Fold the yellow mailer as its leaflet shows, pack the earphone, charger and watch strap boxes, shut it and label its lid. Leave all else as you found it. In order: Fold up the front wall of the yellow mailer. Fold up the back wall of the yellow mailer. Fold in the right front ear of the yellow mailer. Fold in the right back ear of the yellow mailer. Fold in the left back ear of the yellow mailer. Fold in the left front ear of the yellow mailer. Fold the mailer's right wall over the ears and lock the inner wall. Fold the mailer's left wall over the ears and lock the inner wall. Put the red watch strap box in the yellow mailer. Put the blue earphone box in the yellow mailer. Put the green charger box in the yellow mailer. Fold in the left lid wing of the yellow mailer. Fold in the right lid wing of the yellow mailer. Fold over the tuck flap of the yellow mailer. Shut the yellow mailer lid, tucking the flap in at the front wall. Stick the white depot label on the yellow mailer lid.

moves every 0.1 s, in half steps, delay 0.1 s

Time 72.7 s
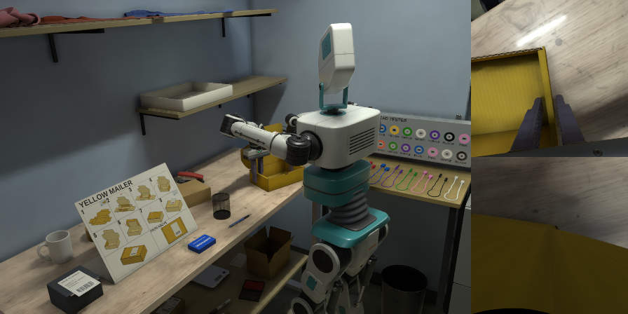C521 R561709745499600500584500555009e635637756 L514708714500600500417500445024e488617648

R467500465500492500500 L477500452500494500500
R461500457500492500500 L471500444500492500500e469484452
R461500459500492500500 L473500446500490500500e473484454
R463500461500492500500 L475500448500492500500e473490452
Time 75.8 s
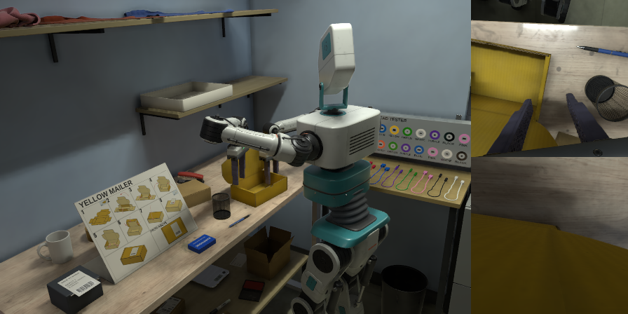C521 R531710713500600500569500573049e599640746 L490685664495599509472507404060e474604587

R496388498500498500540 L453492461514430508500e509518432
R532396517500514496524 L449494463514430508500
R575438541502530492500 L446494473514432506500e505534452
R599468554502540490500 L440494499518432502500
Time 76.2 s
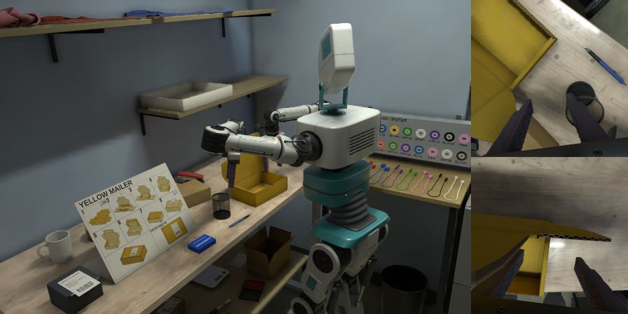C521 R539690717502600501576498565089e605630750 L479683657484598515523519405060e476610573

R603486558502544488500e582486531 L432494523522434500500
R593496569504544488500e586490527 L427496541526436500500
R579504583506546492500e580496519 L427498553530436500500
R562514595508546496500e574500513 L425496555530436500500
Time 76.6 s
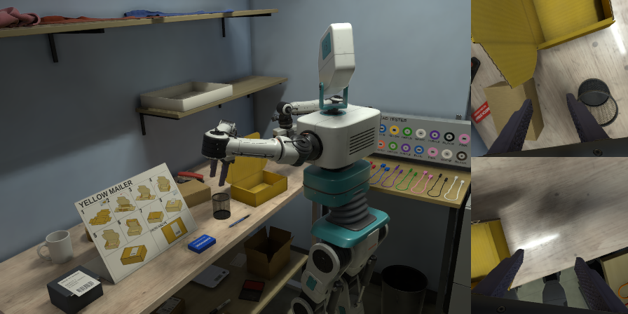C521 R559689732508600502593491536089e624628756 L464682665475594524566534433060e475611574

R548516601508546498500 L425494555530436498500
R540512603510550498500 L427494553530436498500
R538510605512556496500 L427494551530436500500
R536508605512562496500 L427496553530436500500e491490552
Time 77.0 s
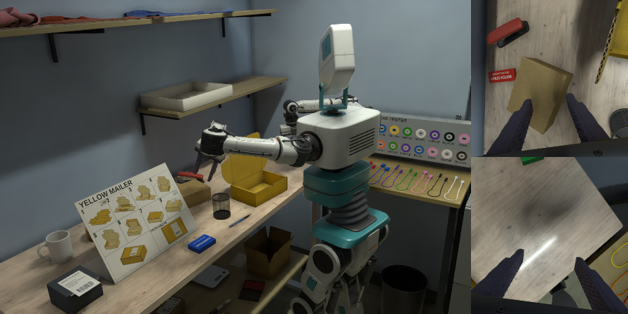C521 R568691755512599505599488497089e635628757 L447681676463589529589543482060e473611583

R534506607512564496500 L427500553530436498500
R534508605512562496500 L427514555532436495500
R532510606514560496500 L429530559534438493500
R530512606514560498500 L429538561534438491500
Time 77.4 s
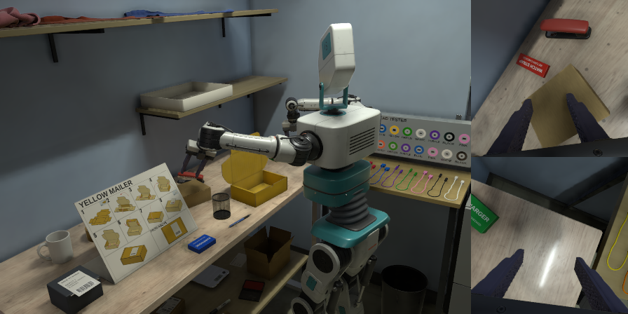C521 R575693776517598506588488455089e637628757 L433683687454584528588538529060e472611593

R530514606516560500500 L431542559534438491500
R530514606516560498500 L431542561536440491500e503530578
R526512604516558498500 L431540559536442491500
R522510596514552500500 L437536553532446491500
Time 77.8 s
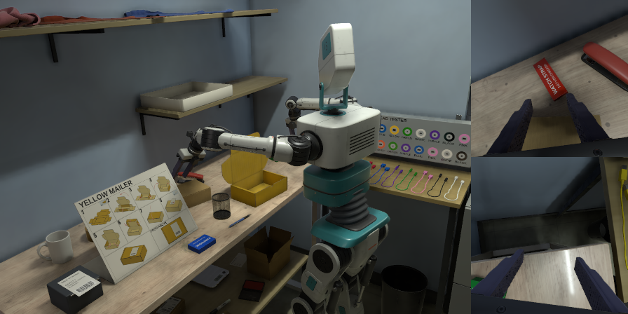C521 R583696802523597507553494415089e630629756 L415693702446580526561516578060e472620615

R519510586514546500500 L445532549528452494500
R515508566512536500500 L457524539522462496500
R507504534506518498500 L478514520512480498500
hold
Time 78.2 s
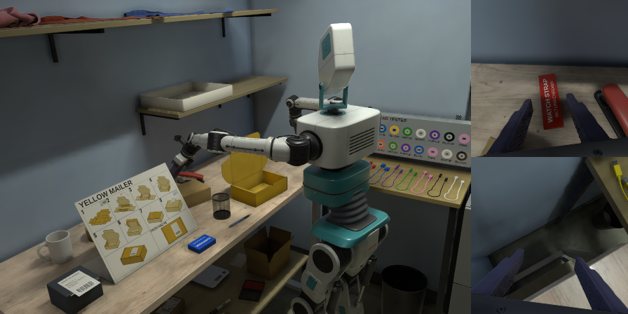C521 R587698816525597506528499404089e621630755 L406699709443579523538500593060e475627627

hold
hold
L496524502500502500500
L490548502
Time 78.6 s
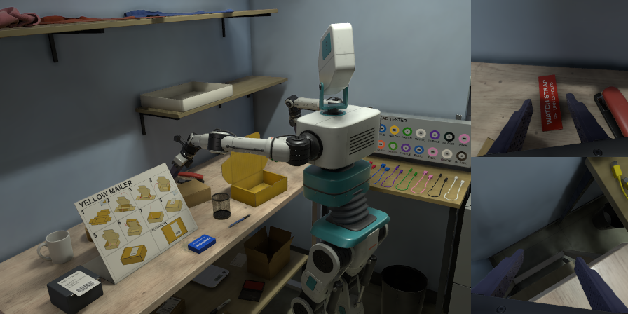C521 R586698816526596507528500404089e618630754 L406699710443579523537500593060e475627628

L482558504500502500500
L476552508
L480536508
L486520508
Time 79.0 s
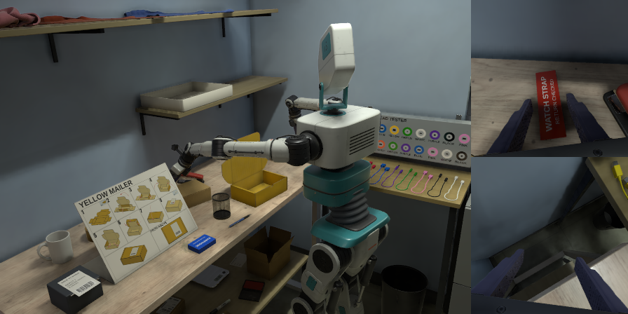C521 R586698816526596507528500404089e618630755 L402711711444579524538500592060e478635633

L492508504
hold
hold
L500500500500502500477
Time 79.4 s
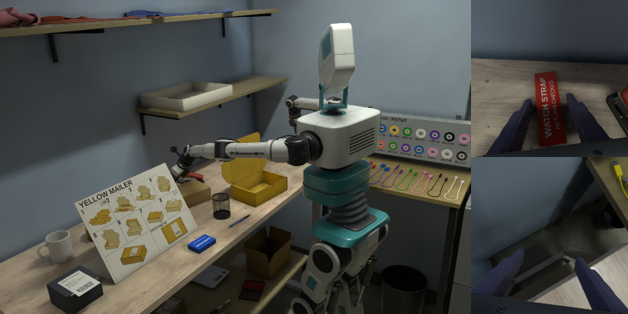C521 R586698816526596507528500404089e618630755 L400713712443579524538500592060e480639637

hold
L500500500500500500500
hold
L500500500500500500493
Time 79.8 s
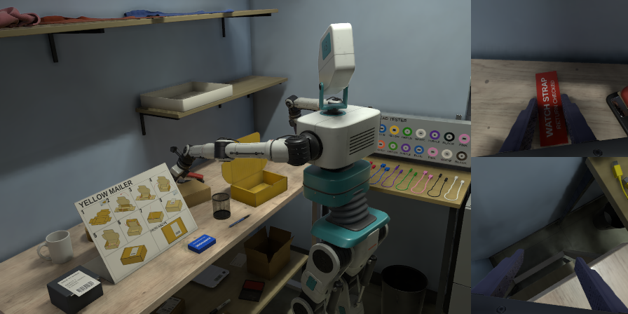C521 R586698816526596507528500404089e618630755 L400712712444579524539500592040e480639637

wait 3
L514460494
L528420490
L530398492498504496500
L532402497494512492500
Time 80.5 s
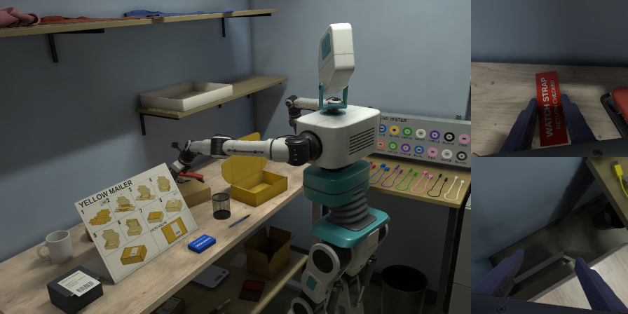C521 R586698816526596507528500404089e618630754 L404701710444579524540500592040e475628629

L548428479490524494500
L569458455486534500500e477450410
L577478439486538502500e480460400
R500498500 L579486439484540502500
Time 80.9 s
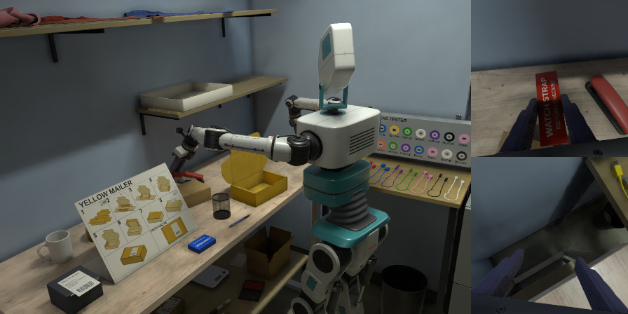C521 R586698816526596507528499404089e618630755 L414688706449582528554505584040e472620617

L579488439482542506500
L579486439482542506500
L581486439488530498500
L583486441494514486500e507490434
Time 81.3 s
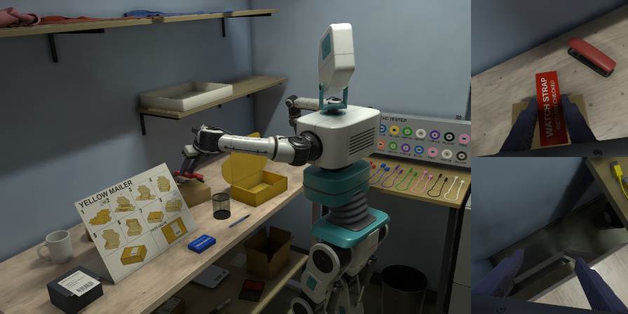C521 R586698816526596507528500404089e618630754 L433684690456583533578518560040e471615592

L583482443500502472500
L579478447503494464500
L551484465504494474500
L520494488
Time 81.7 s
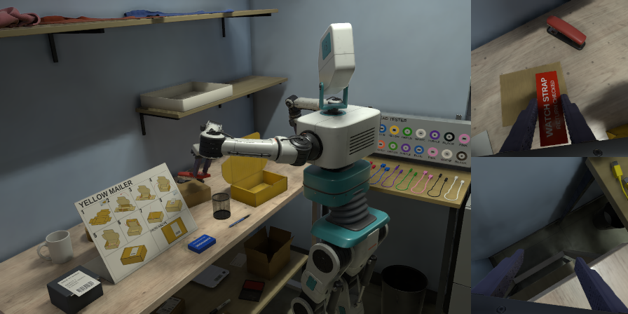C521 R586698816525596507528500404089e618630754 L450680678473590534581502559040e473615580

hold
hold
B500500501
B498500509
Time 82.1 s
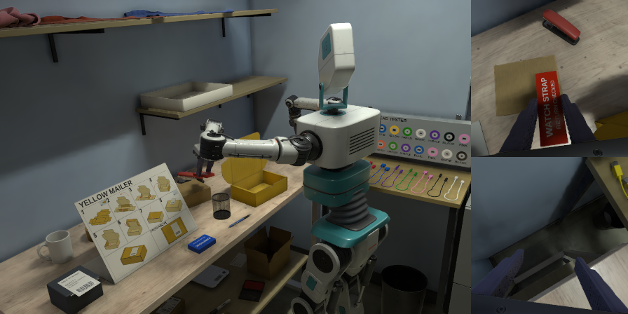C521 R586698816526596507528500404089e618630755 L452680678475590534580500560040e473615580

B496500525
R498498498 L498500496 B493500542
R496498496 B491500554
B490499559
